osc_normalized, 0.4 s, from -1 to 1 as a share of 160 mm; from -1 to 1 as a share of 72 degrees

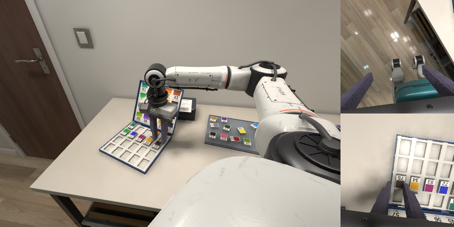R 408 -408 49, 0 0 -100, 99 12 0, 30. L 288 101 318, 0 0 -100, 0 -100 0, 128. Base. Head -55 35. Camera 121 -72 478, 47 -67 -57, -82 -57 0

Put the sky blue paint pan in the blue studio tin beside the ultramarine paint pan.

[-0.371, -0.439, 0.138, -0.005, 0.001, -0.085, 0.48, 0.000, 0.000, 0.000, 0.000, 0.000, 0.000, -1.00, 0.000, 0.000, 0.000, 0.000, 0.000]
